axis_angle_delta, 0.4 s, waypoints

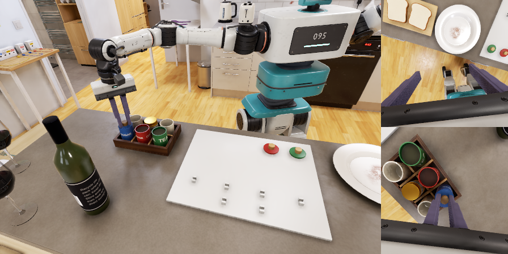R 220 -736 1015, 0 0 -100, 34 -94 0, 20. L 421 131 1235, 0 0 -100, 0 -100 0, 128. Base. Camera 866 -566 1445, -79 9 -60, 14 99 -5

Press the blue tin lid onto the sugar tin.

right position: 0.0 0.0 0.2; rotation: -0.48 -0.83 0.28 0.1; gripper: 1.0
left position: 0.0 0.0 0.0
base: 0.0 0.0 0.0
